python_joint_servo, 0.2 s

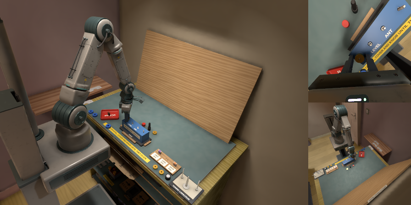R joints -20 30 -10 134 18 17 40, 411 66 912, 1 0 -100, -73 -69 -1, 36. Torso joints 596. Base. Camera -179 -739 1700, 59 58 -56, 73 -68 7
arm.servo_j([-0.345, 0.518, -0.183, 2.338, 0.321, 0.301, 0.693])
arm.gripper.move(0.036)
torso.move(0.596)
base.move(0.000, 0.000, 0.000)

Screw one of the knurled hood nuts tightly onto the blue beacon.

arm.servo_j([-0.251, 0.511, -0.072, 2.341, 0.123, 0.284, 0.361])
